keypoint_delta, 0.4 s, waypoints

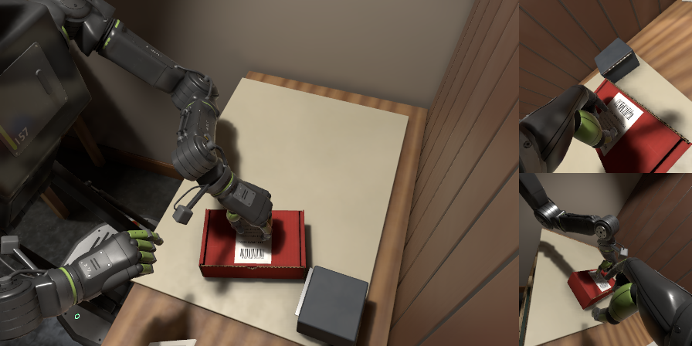R -232 693 319, 27 90 35, 74 -43 52, 40, tips 15 9 124, 15 84 126, 7 44 74, -10 40 66, -21 39 60. L -43 795 415, 0 100 1, -94 0 34, 21, tips 15 -22 124, 15 -73 126, 7 -43 74, -10 -40 66, -22 -39 60. Base. Camera 895, -3 81 58, 100 3 0

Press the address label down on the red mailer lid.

R500501498498501500499502499t500500500i500500500m500500500r500500500l500500500 L499502500505499499497499502t500500500i500501499m500500500r500500500l500500500 B500500500
